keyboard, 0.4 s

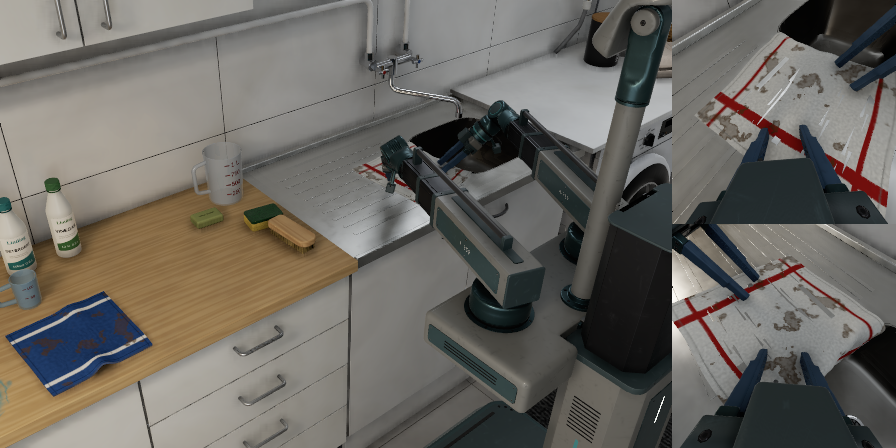R 336 1057 1917, -67 74 1, 1 0 100, 48. L 193 1057 1838, 13 74 66, 98 0 -19, 44. Camera 1073, 0 55 83, 100 0 0

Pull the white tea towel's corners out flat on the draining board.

R> d2 r11 w1 j3 L> d1 k1
